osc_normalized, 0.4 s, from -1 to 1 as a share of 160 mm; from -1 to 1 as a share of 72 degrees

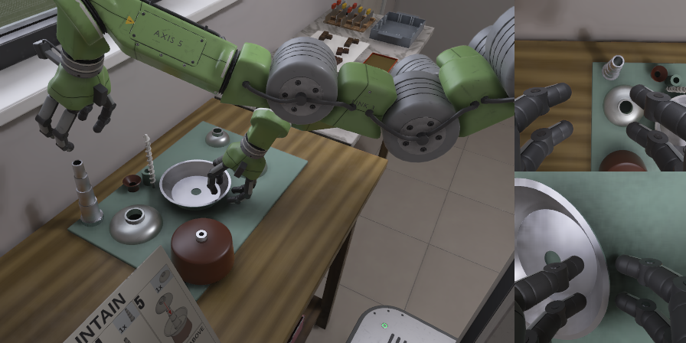R 574 211 44, 39 12 -91, -87 -29 -41, 25, tips 18 -21 146, 18 21 147, -18 21 147, -18 -21 147. L 709 467 304, 37 2 -93, 5 -100 0, 48, tips 18 32 147, 18 -32 147, -18 -32 147, -18 32 147. Base. Camera 106 842 765, 40 -65 -64, -83 -55 5

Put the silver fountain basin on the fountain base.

[0.014, 0.004, -0.036, 0.000, 0.000, 0.000, 0.81, 0.000, 0.032, 0.000, 0.000, -0.036, 0.000, 0.000, -0.037, 0.000, 0.000, 0.036, 0.000, 0.000, 0.000, 0.000, 0.000, 0.000, 0.000, 0.23, 0.000, 0.000, 0.000, 0.000, 0.000, 0.000, 0.000, 0.000, 0.000, 0.000, 0.000, 0.000, 0.000, 0.000, 0.000]
